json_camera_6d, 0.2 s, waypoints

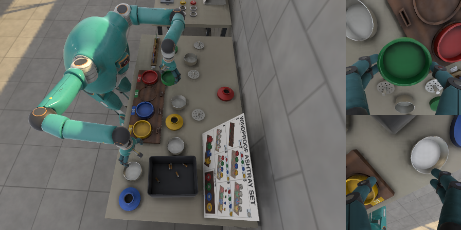R -196 191 923, 2 47 88, -54 75 -38, 110, tips 0 -64 146, 12 63 147, -12 63 147. L -19 -234 1135, 2 47 88, -80 -52 30, 97, tips 0 60 145, 12 -53 146, -12 -54 146. Base. Camera 992, -1 -47 -88
{"right": {"position": [-0.196, 0.191, 0.923], "rotation": [0.839, 0.474, -0.267, -0.544, 0.747, -0.383], "gripper": 0.110, "thumb": [0.000, -0.064, 0.146], "index": [0.012, 0.063, 0.147], "middle": [-0.012, 0.063, 0.147]}, "left": {"position": [-0.019, -0.234, 1.135], "rotation": [-0.598, 0.713, -0.367, -0.801, -0.520, 0.295], "gripper": 0.097, "thumb": [0.000, 0.060, 0.145], "index": [0.012, -0.053, 0.146], "middle": [-0.012, -0.054, 0.146]}, "base": [0.000, 0.000, 0.000]}

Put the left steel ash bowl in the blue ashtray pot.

{"right": {"position": [-0.203, 0.237, 0.900], "rotation": [0.840, 0.471, -0.271, -0.543, 0.744, -0.390], "gripper": 0.110, "thumb": [0.000, -0.064, 0.146], "index": [0.012, 0.062, 0.147], "middle": [-0.012, 0.063, 0.147]}, "left": {"position": [-0.079, -0.209, 1.135], "rotation": [-0.639, 0.680, -0.358, -0.769, -0.558, 0.313], "gripper": 0.082, "thumb": [0.000, 0.040, 0.146], "index": [0.012, -0.037, 0.146], "middle": [-0.012, -0.039, 0.146]}, "base": [0.000, 0.000, 0.000]}
